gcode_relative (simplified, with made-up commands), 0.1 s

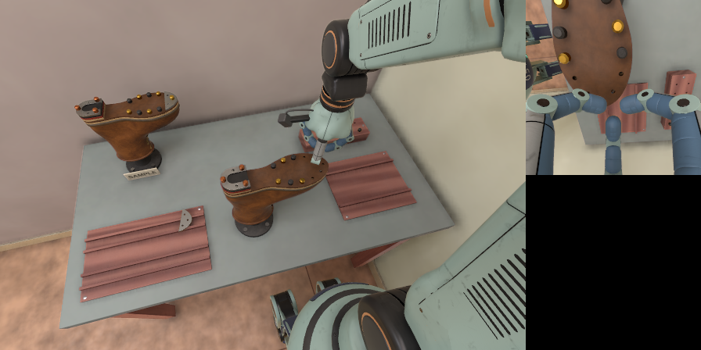R 335 -14 275, -1 1 -100, 81 -58 -1, 18, tips 0 -17 132, 14 8 132, -15 8 133. Base. Head -14 60. Camera 38 194 747, 49 -12 -86, -24 -97 0

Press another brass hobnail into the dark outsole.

G91 G1 X14.8 Y-16.0 Z-5.1 A-0.2 B-0.4 C-1.1 S18.0
